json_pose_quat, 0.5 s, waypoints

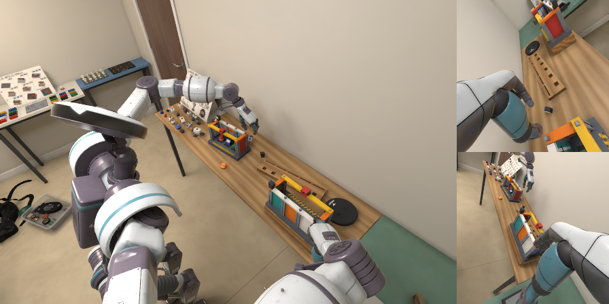R 430 -568 344, 0 0 -100, 71 70 0, 119, tips 21 -14 152, 30 130 154, 6 130 154. L 800 150 202, 16 12 -98, -21 97 8, 26, tips 22 -26 153, 22 -90 154, 8 -54 92. Camera 105 -689 1065, 39 62 -68, 78 -61 -11
{"right": {"position": [0.430, -0.568, 0.344], "rotation": [0.001, 0.384, 0.923, -0.001], "gripper": 0.119, "thumb": [0.021, -0.014, 0.152], "index": [0.030, 0.130, 0.154], "middle": [0.006, 0.130, 0.154]}, "left": {"position": [0.800, 0.150, 0.202], "rotation": [0.085, -0.103, 0.990, 0.050], "gripper": 0.026, "thumb": [0.022, -0.026, 0.153], "index": [0.022, -0.090, 0.154], "middle": [0.008, -0.054, 0.092]}}

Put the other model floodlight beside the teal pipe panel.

{"right": {"rotation": [0.001, 0.384, 0.923, 0.000], "middle": [0.006, 0.130, 0.155]}, "left": {"position": [0.824, 0.114, 0.187], "rotation": [0.038, 0.076, 0.996, 0.015], "gripper": 0.025, "index": [0.022, -0.090, 0.155], "middle": [0.008, -0.055, 0.093]}}
